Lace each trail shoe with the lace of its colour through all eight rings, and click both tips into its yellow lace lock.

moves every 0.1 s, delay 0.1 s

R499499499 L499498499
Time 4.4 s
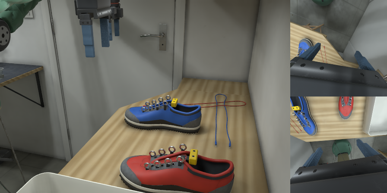C523 R466538407500600500484500401110e416511295 L461550531500600500516500599110e372478620

B499495500
B498482500
B496469500
L497496494 B495464500
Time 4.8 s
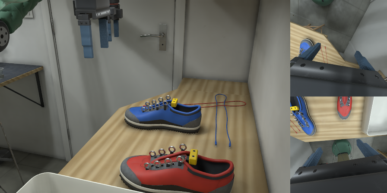C523 R465538404500600499484499401110e414511292 L460551527500600499516501599110e371477617

B496469499
B498483499
hold
hold
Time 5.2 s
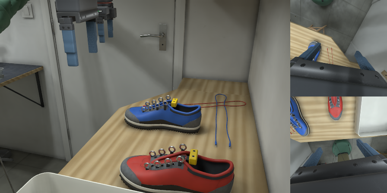C523 R460538389500600501484501401110e411511280 L456549513500600501516499599110e368478605

hold
hold
hold
hold
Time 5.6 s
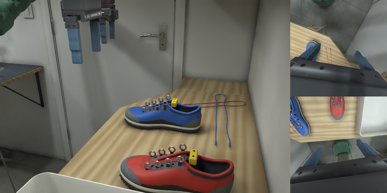C523 R461538393500600500484500401110e411511280 L457550517500600499516501599110e368478606

hold
hold
hold
hold
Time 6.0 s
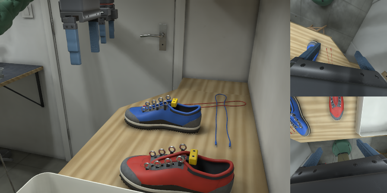C523 R461538392500600500484500401110e411511280 L457550516500600500516500599110e368478605

hold
hold
L498498501
L499498503500499500500
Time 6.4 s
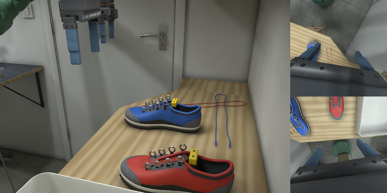C523 R461538392500600500484500401110e411511280 L456550516500600500516500599110e368478605

R499499500 L499499505
L498498506500498499500
L498498506e499500500
L498497507499498499500e499499499
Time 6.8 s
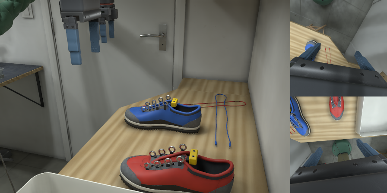C523 R461538392500600500484500401110e411511280 L456550519501600500514500599110e367480607

L498498508499498500500
L498498509500498500500
L498499510500497500500e498503502
L497499511499497499500e496504502
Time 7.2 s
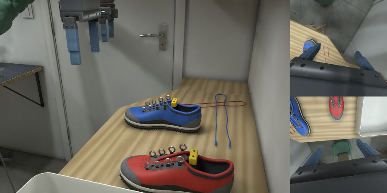C523 R461538392500600500484500401110e411511280 L456550522501600499511501599110e364482609

L497499511499497499500
L497499512499497499500
L497499512499497500500e496506504
L497500512499497500500
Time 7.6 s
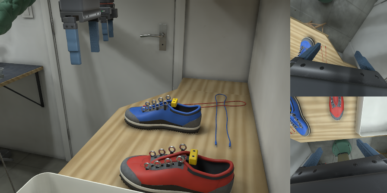C523 R461538392500600500484500401110e411511280 L456550528502600496506503600110e359487612

L497501512499496500500
L497502513499496500500
L497501513499497499500
L496502512499497499500
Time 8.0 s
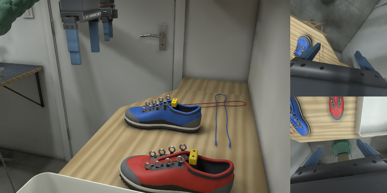C523 R461538392500600500484500401110e411511280 L455552534502600495500505600110e355492615

L496503512499496500500
L497504511498496500500
L498505510498497500500e499518506
L498505510498497500500e501522506
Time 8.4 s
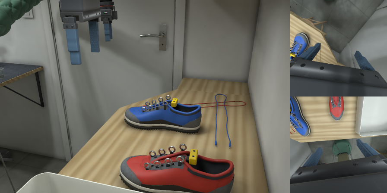C523 R461538392500600500484500401110e411511280 L455554539503600492495508600110e351497617

L498505509498497500500e502521505
L498506507498498500500e504523505
L498507506498498501500e506527506
L499507505498498501500e507529506
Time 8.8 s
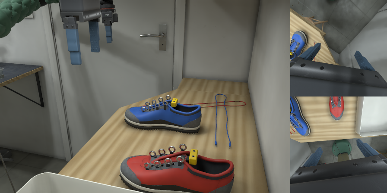C523 R461538392500600500484500401110e411511280 L455557543503599488491512599110e348505620

L500508504e508531506
L501508502499499500500e509530505
L502508500498499500500e511530504
L502507499498499501500e514531503
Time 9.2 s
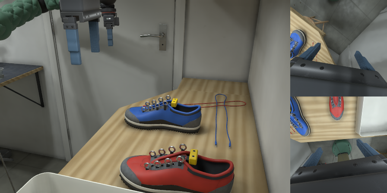C523 R461538392500600500484500401110e411511280 L456561544502599486489515598110e349514622

L503507498498499501500e514531503
L503507496e515530502
L504507494499500500500e516527501
L505506494499500501500e518524500
